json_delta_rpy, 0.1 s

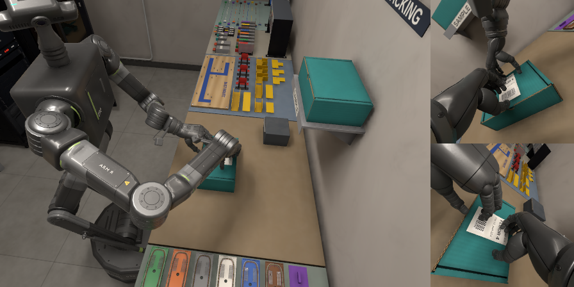R 497 -82 943, -2 -4 -100, 34 94 -4, 54, tips 15 13 124, 21 83 125, 4 80 125, -12 82 121, -27 83 109. L 414 -41 963, 37 -4 -93, -91 16 -38, 23, tips 15 -28 124, 21 -66 125, 4 -65 125, -13 -66 121, -27 -68 109. Base. Camera 398 -736 1733, 6 69 -72, 100 -7 2

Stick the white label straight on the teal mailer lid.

{"right": {"position": {"x": -0.4, "y": -0.1, "z": 5.7}, "rotation": {"roll": 0.5, "pitch": -0.5, "yaw": 0.0}, "grip": 0.58, "index": {"index_x": 0.0, "index_y": -1.8, "index_z": 0.2}, "middle": {"middle_x": -1.0, "middle_y": 0.6, "middle_z": 0.0}}, "left": {"position": {"x": 3.4, "y": 13.5, "z": 4.9}, "rotation": {"roll": 0.5, "pitch": 3.7, "yaw": -0.2}, "grip": 0.29, "thumb": {"thumb_x": 0.2, "thumb_y": 1.1, "thumb_z": 0.3}, "index": {"index_x": 0.0, "index_y": -1.5, "index_z": 0.0}, "middle": {"middle_x": 0.0, "middle_y": -1.5, "middle_z": 0.0}, "ring": {"ring_x": 0.0, "ring_y": -1.5, "ring_z": 0.0}, "little": {"little_x": 0.0, "little_y": -1.4, "little_z": 0.0}}}
